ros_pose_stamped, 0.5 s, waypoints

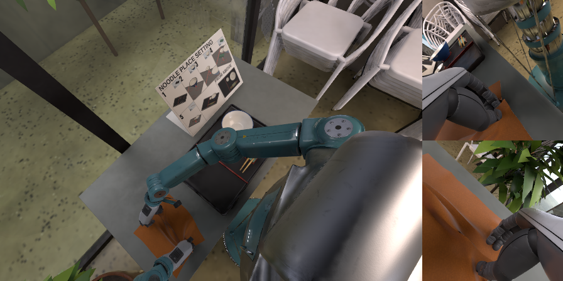R 493 156 815, 0 0 -100, 25 97 0, 31, tips 15 24 124, 21 70 125, 4 70 125. L 313 202 819, 0 0 -100, 22 98 0, 0, tips 14 -45 122, 21 -58 125, 4 -56 124. Base. Camera 222 61 1681, 23 -33 -91, -89 -46 -6
right_pose: {position: {x: 0.4934, y: 0.1564, z: 0.8146}, orientation: {x: 0.127, y: 0.992, z: 0.000, w: 0.000}}
right_gripper: {position: 0.0312}
right_thumb: {thumb_x: 0.0155, thumb_y: 0.0241, thumb_z: 0.1238}
right_index: {index_x: 0.0208, index_y: 0.0704, index_z: 0.1251}
right_middle: {middle_x: 0.0043, middle_y: 0.0702, middle_z: 0.1248}
left_pose: {position: {x: 0.3133, y: 0.2021, z: 0.8190}, orientation: {x: 0.109, y: 0.994, z: -0.001, w: 0.001}}
left_gripper: {position: 0.0000}
left_thumb: {thumb_x: 0.0143, thumb_y: -0.0451, thumb_z: 0.1220}
left_index: {index_x: 0.0207, index_y: -0.0578, index_z: 0.1251}
left_middle: {middle_x: 0.0044, middle_y: -0.0560, middle_z: 0.1240}
base: {forward: 0.0000, left: 0.0000, turn_left: 0.000}

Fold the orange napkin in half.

right_pose: {position: {x: 0.4931, y: 0.1552, z: 0.8103}, orientation: {x: 0.127, y: 0.992, z: -0.001, w: 0.000}}
right_gripper: {position: 0.0000}
right_thumb: {thumb_x: 0.0171, thumb_y: 0.0509, thumb_z: 0.1170}
right_index: {index_x: 0.0208, index_y: 0.0509, index_z: 0.1203}
right_middle: {middle_x: 0.0043, middle_y: 0.0561, middle_z: 0.1222}
left_pose: {position: {x: 0.3139, y: 0.2026, z: 0.8188}, orientation: {x: 0.115, y: 0.993, z: -0.001, w: 0.001}}
left_thumb: {thumb_x: 0.0175, thumb_y: -0.0573, thumb_z: 0.1168}
left_index: {index_x: 0.0201, index_y: -0.0461, index_z: 0.1211}
left_middle: {middle_x: 0.0048, middle_y: -0.0526, middle_z: 0.1220}
base: {forward: 0.0002, left: 0.0001, turn_left: 0.000}
